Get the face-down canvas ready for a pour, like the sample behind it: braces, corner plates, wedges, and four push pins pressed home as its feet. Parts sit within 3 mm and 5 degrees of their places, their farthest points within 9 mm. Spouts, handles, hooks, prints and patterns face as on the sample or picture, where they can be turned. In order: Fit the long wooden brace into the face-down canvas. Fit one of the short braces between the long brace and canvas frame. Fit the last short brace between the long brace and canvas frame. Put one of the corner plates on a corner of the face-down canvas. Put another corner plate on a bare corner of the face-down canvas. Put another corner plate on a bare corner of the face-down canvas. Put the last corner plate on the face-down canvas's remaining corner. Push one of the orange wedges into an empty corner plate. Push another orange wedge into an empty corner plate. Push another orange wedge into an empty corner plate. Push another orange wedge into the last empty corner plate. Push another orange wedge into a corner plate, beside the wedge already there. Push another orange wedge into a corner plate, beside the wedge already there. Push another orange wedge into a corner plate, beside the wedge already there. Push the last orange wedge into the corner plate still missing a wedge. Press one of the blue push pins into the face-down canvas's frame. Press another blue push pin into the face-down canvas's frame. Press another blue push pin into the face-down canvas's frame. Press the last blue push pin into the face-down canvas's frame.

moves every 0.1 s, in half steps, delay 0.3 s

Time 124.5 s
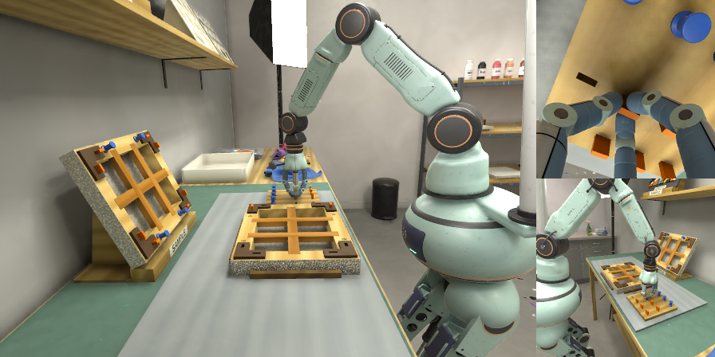C515 R522587523500600500505500600006t500488647i509505647m491505647e565457488

R493452481
R486452460
R473456433
R466462412
R462472403
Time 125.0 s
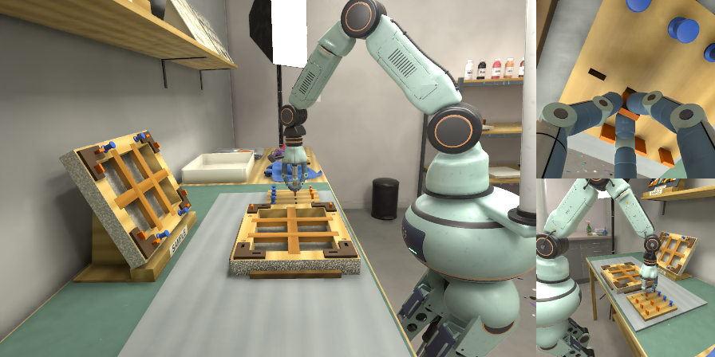C515 R521579520500600500505500600006t500488647i509505647m491505647e568454485

R461480401500500500500
R461484397
R462486399
R459488398
R460492400
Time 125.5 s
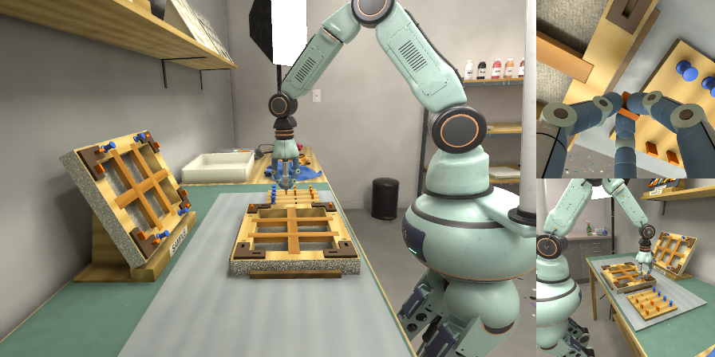C515 R511571495500600501505499600006t500488647i509505647m491505647e570448472

R460494400
R461494397
R462498399
R460500400
R458502396
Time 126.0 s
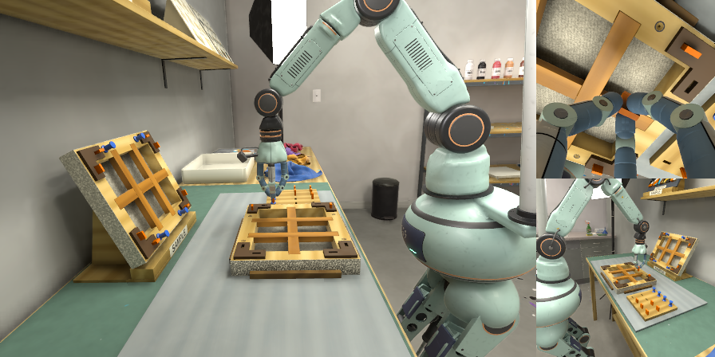C515 R500568467500600501505499600006t500488647i509505647m491505647e567449461

R460504395
R461506397
R462510403
R466516412
R472522425
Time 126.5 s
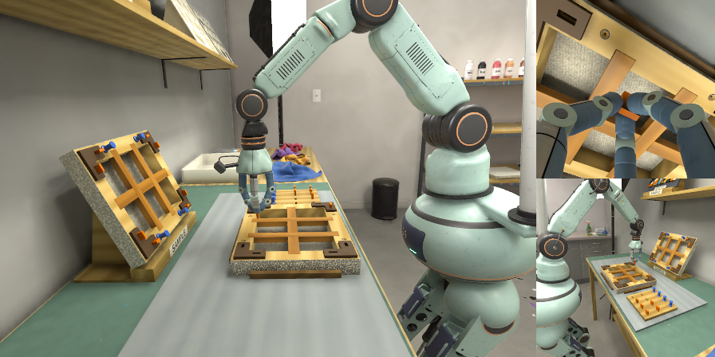C515 R488569435500600500505500600006t500488647i509505647m491505647e558456448

R482526451
R490526478
R497516493
hold
R501500502
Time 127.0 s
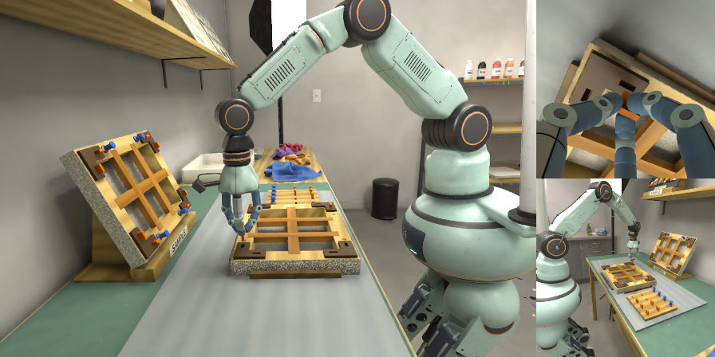C515 R482574419500600500505500600006t500488647i509505647m491505647e552463440

hold
hold
hold
R501504502496502500500
R501508502493502499500
R499510503496502500500
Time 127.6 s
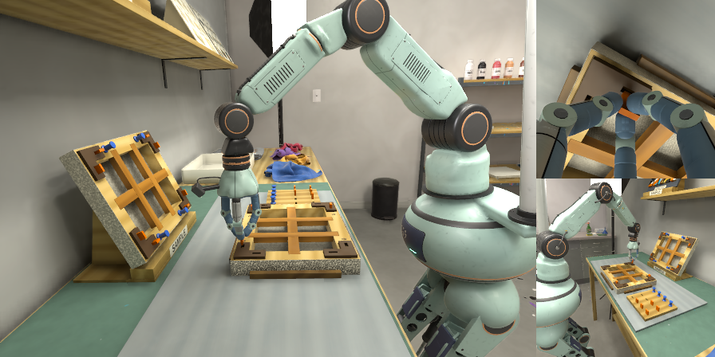C515 R482575419500600500505500600006t500488647i509505647m491505647e551464439

R498512501
R500512500
R502512499
R500510500
R500508500
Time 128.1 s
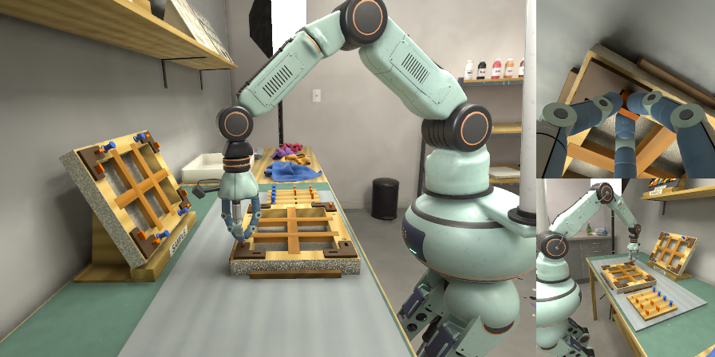C515 R482577419500600497507503600006t500488647i509505647m491505647e550465440

R500506500
hold
hold
R500502500t500500499i500501500m501500500
R500500500t500500499i499500500m501500500
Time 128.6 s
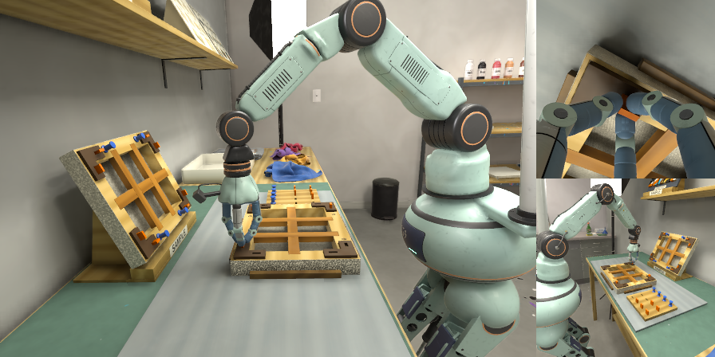C515 R482579419500600497507503600006t500488647i509505647m491505647e549466440

R500492500502500499500t500499500i501500500m499500500
R500482500504500500500t500497501i502501500m497502500
R499474498504500500500t500496500i502502499
R500476500504500500500t500498500
R500486500m498501500
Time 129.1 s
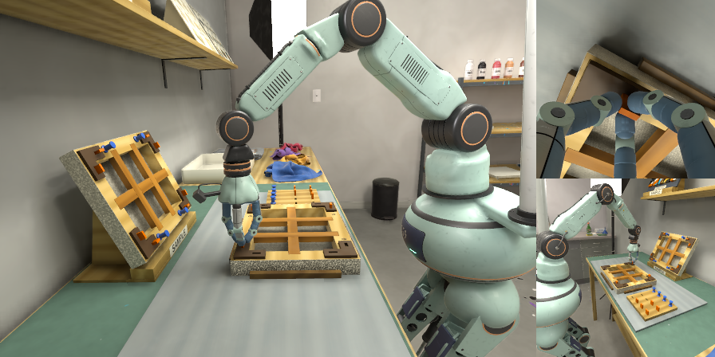C515 R482578419500600498507502600008t500487647i510505647m490505648e550465440

Rm499501499
hold
Rt500501500
Rt500506499i496498500m504498500
R501502502
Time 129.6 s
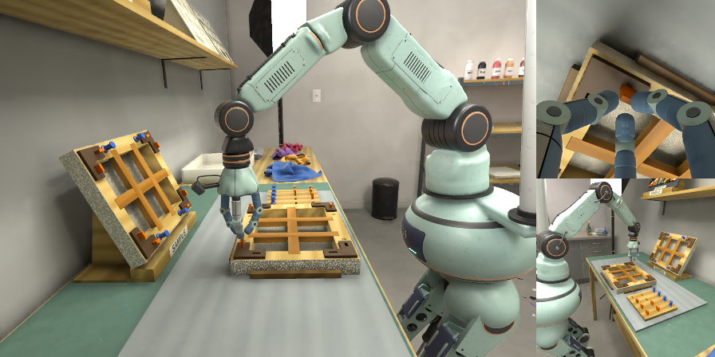C515 R482574419500600500507500600014t500485647i512507646m487507646e551464440

R499502503t500506500m504498500
R500502504t500504500i496498500m505498500
R500504504t500505500i496498500m504498500
R500504504t500504500i496498500m504497500
R500504504t500502499i498498499m503498499
R501510502t500505498i494496497m506496497
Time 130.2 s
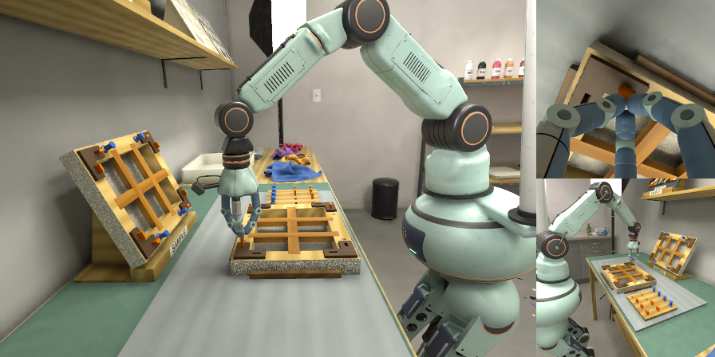C515 R482575420500600500507500600002t500492647i508505647m492505647e551464440

R500518500m507496496
R503526501t500507497i492495496m508495495
R503534501t500510495i487492492m513492492
R503540503t500511494i485490490m516490490
R503540503
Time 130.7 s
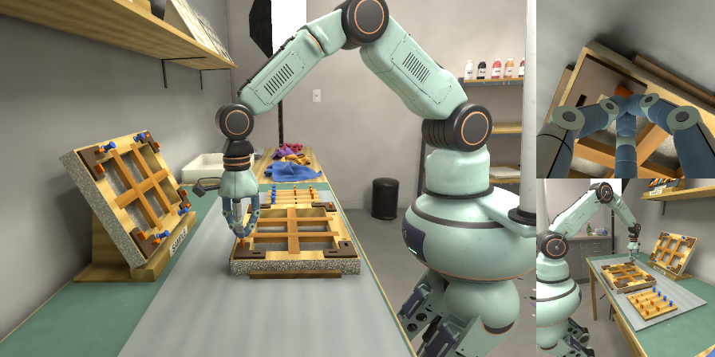C515 R482576420500600500507500600000t500495647i507505647m493505647e551465440

R504534503
R503534505m515489490
R502532504
R503530501
R502522499
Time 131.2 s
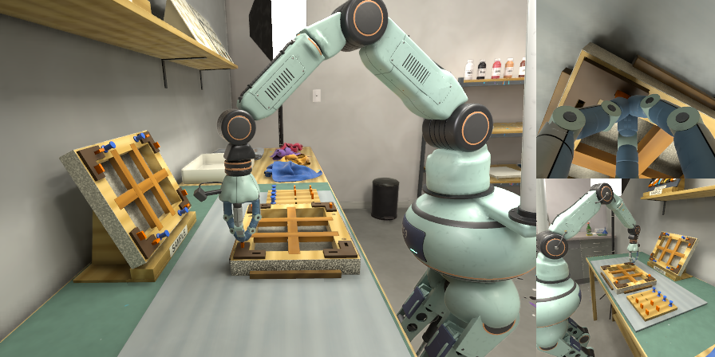C515 R482579420499600499507501600000t500496645i506506647m494506647e550466440

R500508500
R499490498
R499470498
R499462498t500511494
R500470500
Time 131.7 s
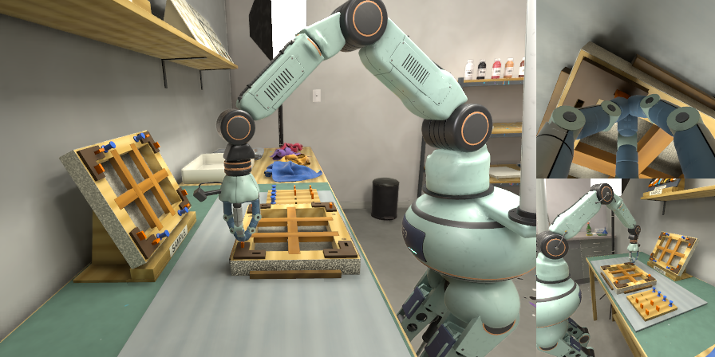C515 R482578421500600500507500600000t500495646i506505647m494505647e550465440

R500484500
hold
R500500500
Rt500509496i489493493m512492493
R501500502t500505498i493496496m507495496
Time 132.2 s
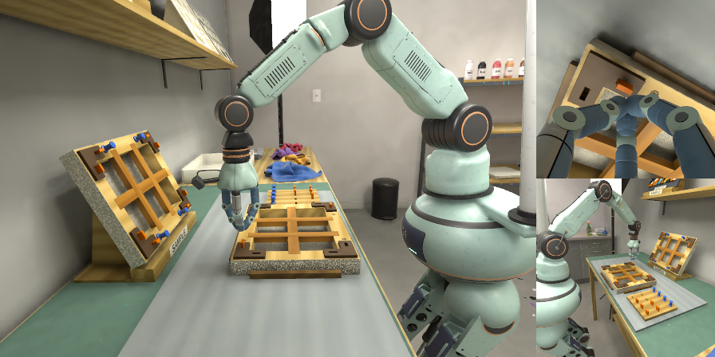C515 R482571420500600500507500600000t500495646i506504647m494504647e552463440

R504490509t500500498i498498497m503498497
R512480521t500492499i505503499m495503499
R526478545t500487500i510506500m490506500
R537482571m490506500
R544486585
R549490592
